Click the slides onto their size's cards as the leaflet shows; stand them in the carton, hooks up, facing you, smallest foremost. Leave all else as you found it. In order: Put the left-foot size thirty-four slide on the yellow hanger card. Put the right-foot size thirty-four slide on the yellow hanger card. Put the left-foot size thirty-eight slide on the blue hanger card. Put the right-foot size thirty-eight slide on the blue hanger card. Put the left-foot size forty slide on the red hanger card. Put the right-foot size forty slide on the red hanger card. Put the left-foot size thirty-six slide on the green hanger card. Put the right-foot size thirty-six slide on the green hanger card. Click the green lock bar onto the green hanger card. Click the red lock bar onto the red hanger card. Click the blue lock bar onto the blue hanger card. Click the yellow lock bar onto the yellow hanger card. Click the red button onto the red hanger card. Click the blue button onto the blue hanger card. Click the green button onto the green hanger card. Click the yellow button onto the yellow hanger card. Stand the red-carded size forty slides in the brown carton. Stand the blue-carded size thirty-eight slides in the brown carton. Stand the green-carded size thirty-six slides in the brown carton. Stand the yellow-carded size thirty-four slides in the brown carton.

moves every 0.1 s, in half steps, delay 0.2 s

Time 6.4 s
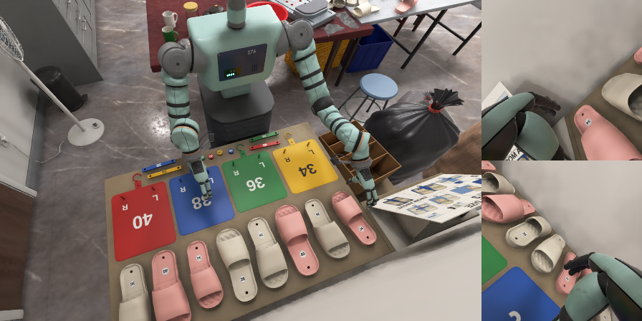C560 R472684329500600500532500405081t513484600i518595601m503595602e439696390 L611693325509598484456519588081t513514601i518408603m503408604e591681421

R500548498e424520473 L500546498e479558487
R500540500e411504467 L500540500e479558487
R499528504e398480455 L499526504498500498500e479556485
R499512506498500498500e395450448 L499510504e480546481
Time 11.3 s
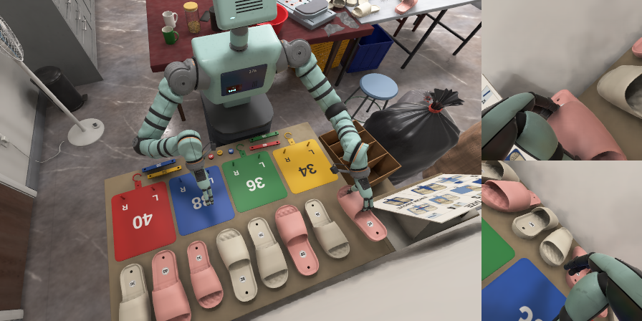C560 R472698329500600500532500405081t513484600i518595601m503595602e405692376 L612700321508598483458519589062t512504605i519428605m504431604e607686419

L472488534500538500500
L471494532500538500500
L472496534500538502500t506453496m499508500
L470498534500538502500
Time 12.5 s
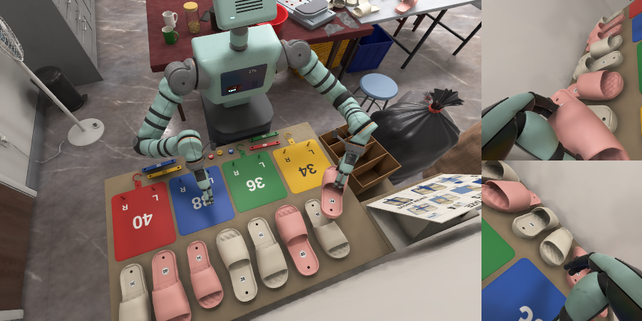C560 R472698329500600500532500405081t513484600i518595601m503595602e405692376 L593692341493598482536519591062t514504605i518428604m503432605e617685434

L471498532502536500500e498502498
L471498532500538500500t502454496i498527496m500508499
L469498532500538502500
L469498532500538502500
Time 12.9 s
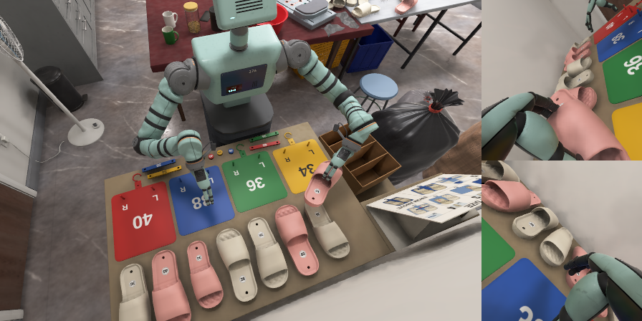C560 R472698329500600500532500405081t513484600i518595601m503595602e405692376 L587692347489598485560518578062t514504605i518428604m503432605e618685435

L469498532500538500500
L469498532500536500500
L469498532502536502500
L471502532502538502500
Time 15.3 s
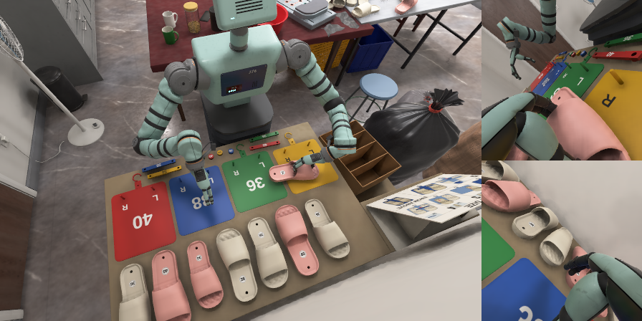C560 R472698329500600500532500405081t513484600i518595601m503595602e405692376 L570717364482598496596518521069t512509603i516425604m503429605e611695437

Lt498511494i501486497m500484498
Lt500504498i501496498
Lt502497501m500497499
Lt502495503i500502501m500499500
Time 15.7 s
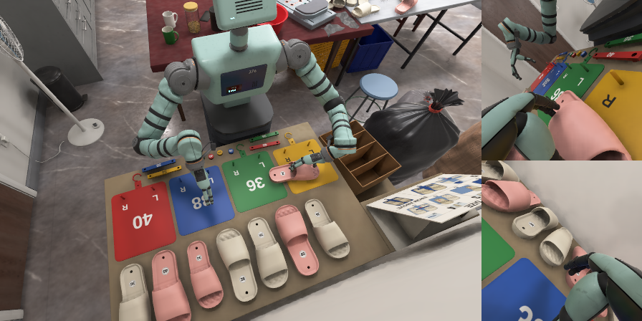C560 R471698329500600500532500405081t513484600i518595601m503595602e405692376 L570717364482598496596519521081t512522597i517406602m503409604e611695437

Lt502495503
Lt499495502
Lt499496502
hold
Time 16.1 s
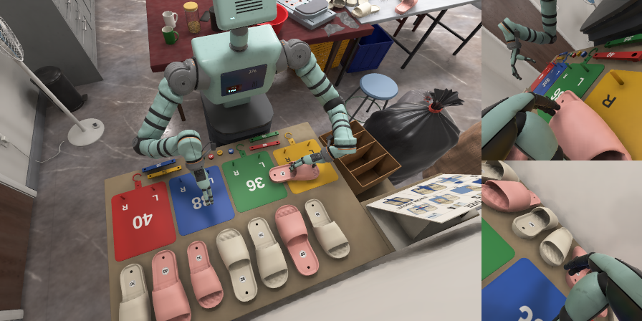C560 R471698329500600500532500405081t513484600i518595601m503595602e405692376 L570717364482598496596519521081t514517600i518408602m503407603e611695437

hold
L496468503500494498500e503492495
L492442501499486496500e511484496
L486446501501472494500m500501500e511488502
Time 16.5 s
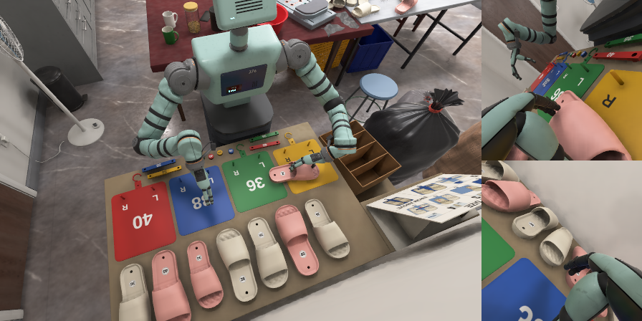C560 R471698329500600500532500405081t513484600i518595601m503595602e405692376 L570716364482598496596519521081t513514602i517408603m503407604e611695437

L478464500500456490500
L475480498498448488500
L473492497498446488500
L471496497500446488500e488514500
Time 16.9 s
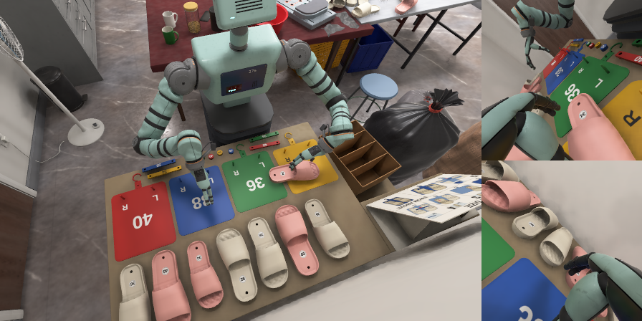C560 R471698329500600500532500405081t513484600i518595601m503595602e405692376 L567706364490599492588512546081t513513602i517408603m503408603e613693438

L471498497500446488500e482516491
L473496497498446486500e480514481
L473496497498446486500e476512470
L471496497498446488500e470510459
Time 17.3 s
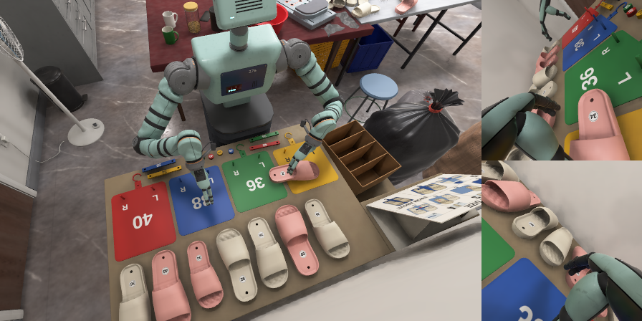C560 R471698329500600500532500405081t513484600i518595601m503595602e405692376 L561706362504600491563505578081t513513602i517408603m503408603e611695439

L471498497500446488500e463510450
L473498497499446486500e449512444
L473498497499444486500e435518445
L473500495499444486500e416528452
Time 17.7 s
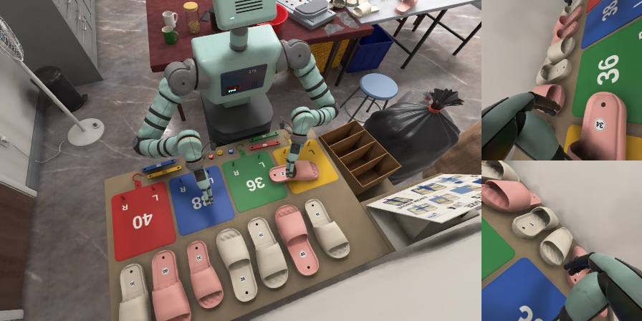C560 R471698329500600500532500405081t513484600i518595601m503595602e405692376 L555706361517598495526501596081t513513602i517408603m503408603e604698430

L473504495499448486500
L479522498500462490500
L486538501499476492500
L496528503499488496500
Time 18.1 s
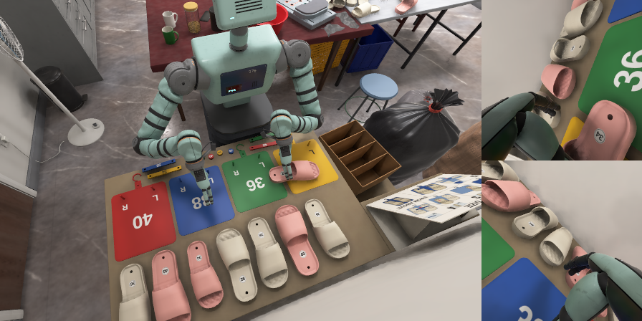C560 R471698329500600500532500405081t513484600i518595601m503595602e405692376 L550707360527596503487501599081t513513602i517408603m503408603e587704421

hold
L501500504500500500500
hold
Le511492492
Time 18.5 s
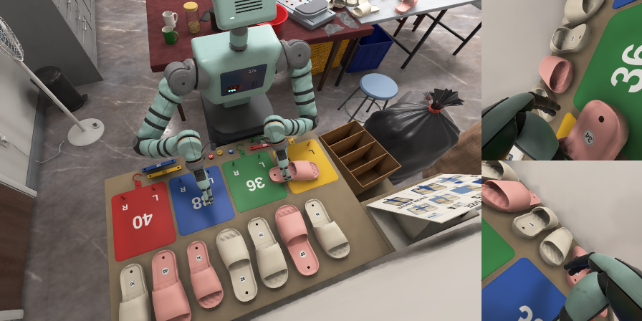C560 R471698329500600500532500405081t513484600i518595601m503595602e405692376 L549713360529596505479501598081t513513602i517408603m503408603e582706422

Le533472478
Le554448464
L500496502e563428456
Le562416452
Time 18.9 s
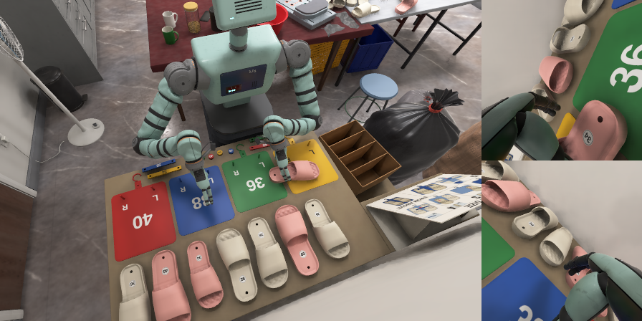C560 R471698329500600500532500405081t513484600i518595601m503595602e405692376 L549713360529595505479502598081t513513602i517408603m503408603e585704420

L500496502e556406449
L502496502e540420460
Le519458480
hold
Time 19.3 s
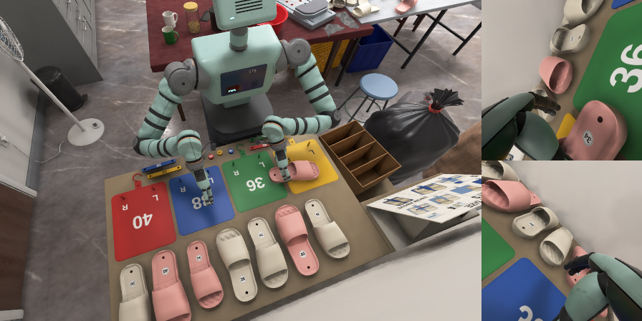C560 R471698329500600500532500405081t513484600i518595601m503595602e405692376 L549713360530595504479502598081t513513602i517408603m503408603e598687410

hold
hold
L507526505
L512552508502500502500
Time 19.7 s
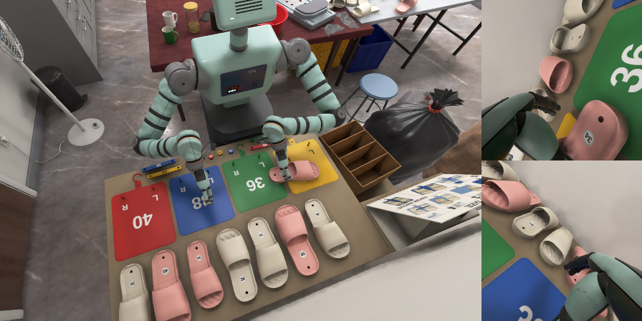C560 R471698329500600500532500405081t513484600i518595601m503595602e405692376 L549713360529596505479502598081t513513602i517408603m503408603e600682407

L509554506
L505544503
L501524504
hold
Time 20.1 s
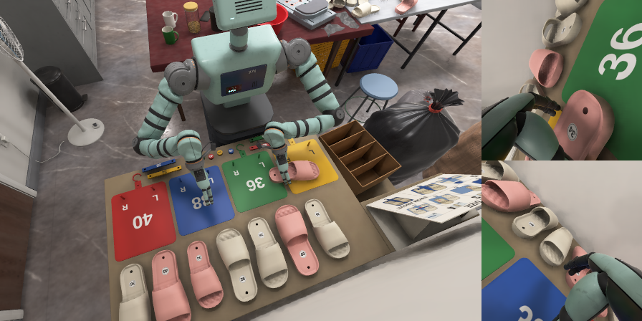C560 R471698329500600500532500405081t513484600i518595601m503595602e405692376 L551723361529596506479500598081t513513602i517408603m503408603e601685411

hold
Lt500497501i500503501m500502501
Lt500492503i500508503m500507502
Lt500489503i500511503m500511502
Lm500510501
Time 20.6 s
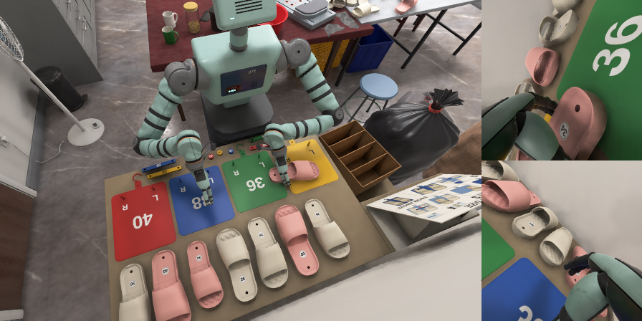C560 R471698329500600500532500405081t513484600i518595601m503595602e405692376 L551725361529596506479500598081t513512602i517409603m503409604e601686412

Lt499493500i500509500m500512500
Lt499493501i500503501m500502500
Lt500474501i500513501m500506500
Lt502457498i500523501m500511500
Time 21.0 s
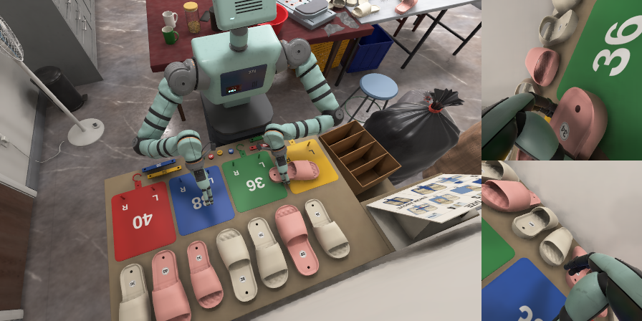C560 R471698329500600500532500405081t513484600i518595601m503595602e405692376 L551725361529596506479500598074t513505604i517420605m503419605e601686412

Lt503453494i500529499m500515499
Lt503453493i499530499m500518499
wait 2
L500466502
L502432502e503476483
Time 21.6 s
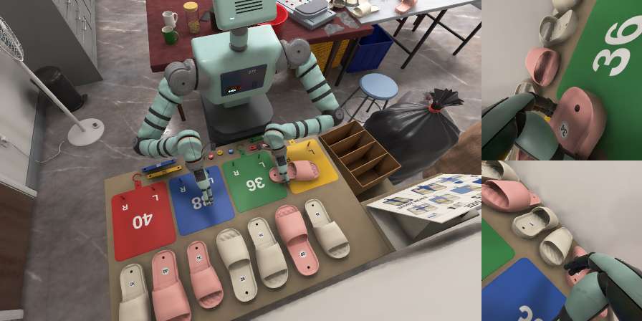C560 R471698329500600500532500405081t513484600i518595601m503595602e405692376 L551725361529596506479500598070t513501605i517419606m503417605e601686412

L509416506500508498500e518460485
L517416513500518498500e530456497
L526438518500528498500
L534466522500534500500
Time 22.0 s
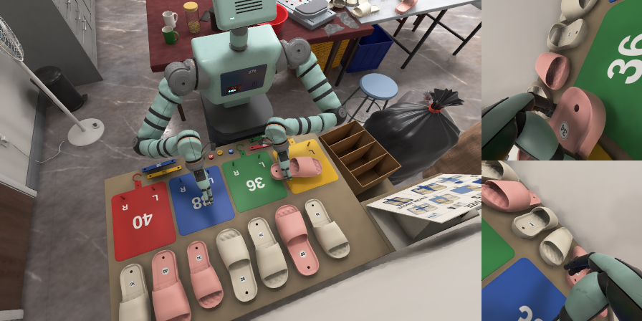C560 R471698329500600500532500405081t513484600i518595601m503595602e405692376 L552714361529596505482501598070t513501605i517419606m503417605e603682410

L537486524500536500500
L537494524500536498500
L536496522500536498500
L537496524500536500500
